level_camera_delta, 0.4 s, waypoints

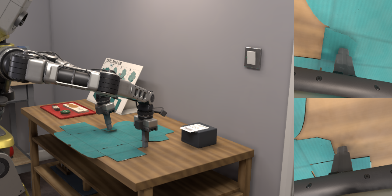R 0 602 1680, 1 100 0, 59 0 -80, 0. L -177 601 1925, 21 98 -4, 58 -15 -80, 0. Base. Camera 1423, 0 23 97, 100 -1 0

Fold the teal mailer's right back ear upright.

R494511511500500500500 L500509500500500500500 B500500500
